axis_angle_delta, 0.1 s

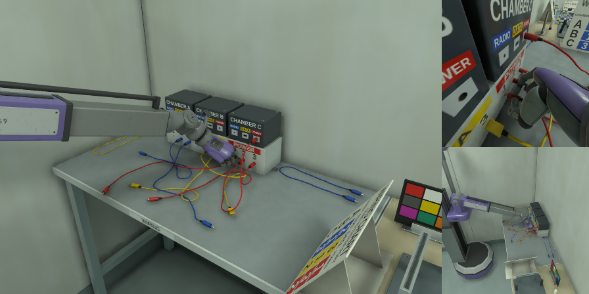R 903 -79 793, 50 18 -85, 21 -97 -8, 0, tips 17 37 105, 22 57 103, 7 32 70, -8 29 64, -17 30 57. Base. Camera 95 -850 1423, 62 63 -46, 70 -71 -2

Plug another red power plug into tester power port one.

position: 0.2 0.1 -0.1; rotation: -0.01 0.03 -1.00 3.7; thumb: 0.2 1.3 -0.8; index: -0.1 -1.1 -0.7; middle: 0.0 0.0 0.0; ring: 0.0 0.0 -0.1; little: 0.1 0.0 0.1
base: 0.0 0.0 0.0
